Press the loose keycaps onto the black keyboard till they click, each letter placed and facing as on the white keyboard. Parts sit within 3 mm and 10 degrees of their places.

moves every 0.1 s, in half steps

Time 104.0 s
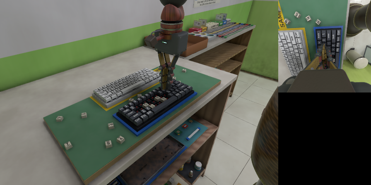C533 R520575378500600500567500426000e570417354

R503490502
R507466508
R518458522502496501500
R532468537502490501500
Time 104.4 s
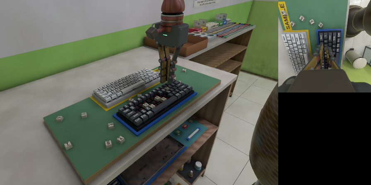C533 R521570382500600500569500427014e574414354

R543486562500488500500
R549494584500486500500
R553498592500484500500
R557498593500484500500
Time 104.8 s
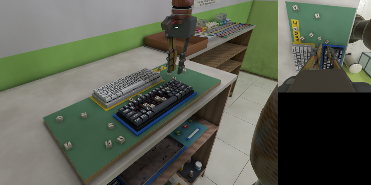C533 R530569397499600500575500434022e580413362

R557498593501484498500
R555498592501484498500
R550502585503486500500
R546510574503486500500
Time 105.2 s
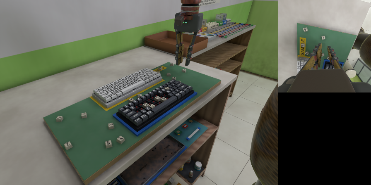C533 R543570419499600499583500444022e585415372

R531524552503490500500
R518536529501494498500
R509532512
R503518502503498500500
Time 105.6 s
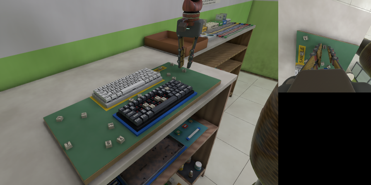C533 R546577425500600499585499448022e584420379

R503504500
hold
R503498500
hold
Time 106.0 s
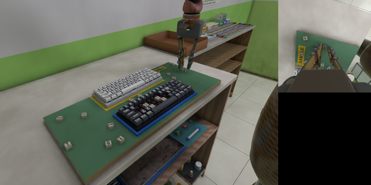C533 R546578425500600500586500448022e584421379

hold
hold
R501502498500502500500
R500508497
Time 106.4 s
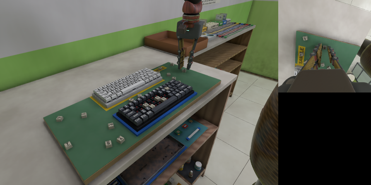C533 R546578425500600500585500448022e583421379

R501512498
R503512500
R503506500
hold
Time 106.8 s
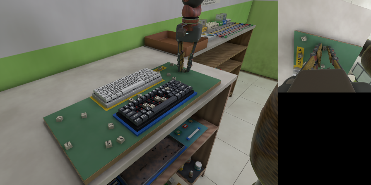C533 R546581425500600500585500448022e582423381

hold
hold
R501496498500500500491
hold
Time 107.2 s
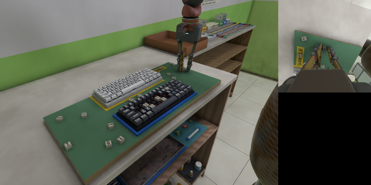C533 R546581425500600500585500448022e582423381

hold
hold
hold
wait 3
R501488496500496500500
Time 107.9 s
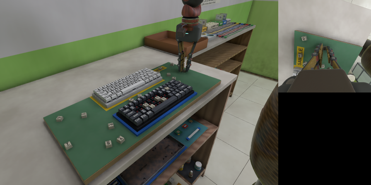C533 R546581425500600500585500448014e582423381

R495476486500490500500
R485456468500476500500
R473444446500462500500
R463452428500452500500
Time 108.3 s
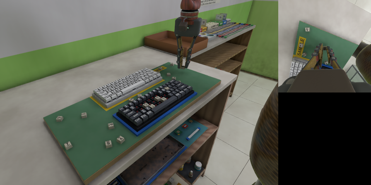C533 R542573418500600500593500463014e583417373

R457470413499448502500
R452486409499446502500
R450494408497446500500
R450498408497446500500
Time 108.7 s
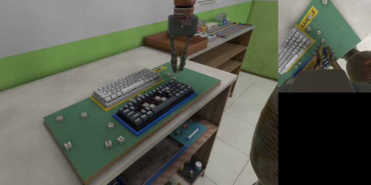C533 R531569398500600501600500503014e580413362

R450498408499446502500
R453498407499446502500
R453498407497446500500
R457500416497448500500
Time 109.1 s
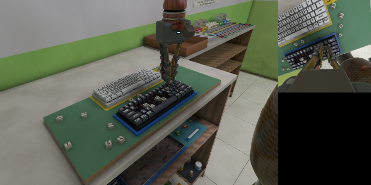C533 R520569378500600501591499542014e575413352

R463500428499452502500
R475506450499464502500
R487514472497478500500
R495516486497488500500
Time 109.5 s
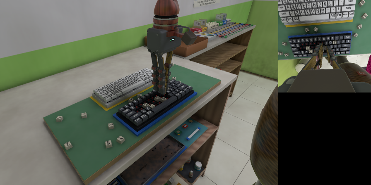C533 R514570367500600501577499564014e570415347

R500512497
R503508500
R503508500
R503506500
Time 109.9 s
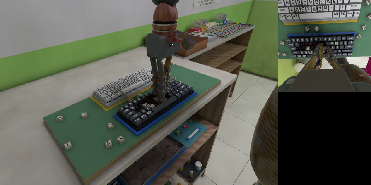C533 R513574366500600500574500567014e568416347

R503504500
hold
hold
R503498500500500500503
hold
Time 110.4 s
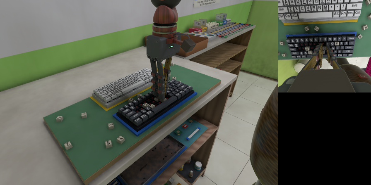C533 R513575366500600500574500567014e568417348

hold
hold
hold
R501498498
hold
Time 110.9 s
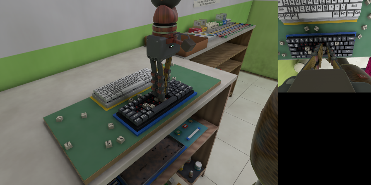C533 R513575367500600500574500567017e568417348

hold
R501494498502500501483
R503492500
hold
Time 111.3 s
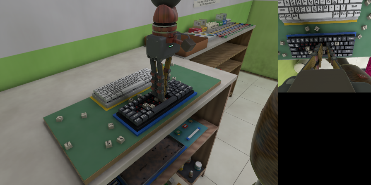C533 R513574366500600500574500567017e568416347

hold
hold
hold
hold
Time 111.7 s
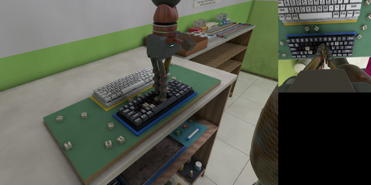C533 R513574367500600500574500567000e568416347

hold
hold
hold
R503508500
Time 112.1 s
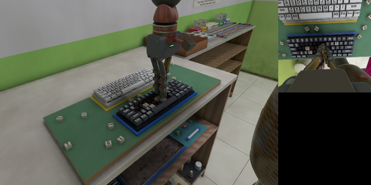C533 R513574366500600500574500567000e568416347

R503520500
R503524500
R503530500
R503532500
